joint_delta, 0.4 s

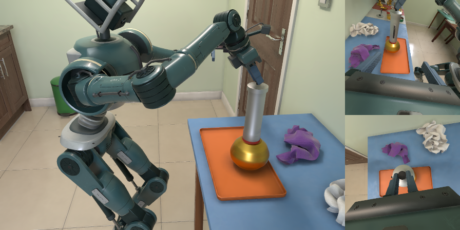R joints 108 32 -80 89 -94 83 36, 565 -98 332, 50 21 -84, 38 -92 0, 20. L joints 53 49 -18 96 -64 89 -41, 468 201 300, 9 -89 -45, -99 -11 1, 110. Torso joints 319. Base. Camera 483 -1000 672, -18 86 -47, 98 20 -2

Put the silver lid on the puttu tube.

R490506496513492490506480 B500500500
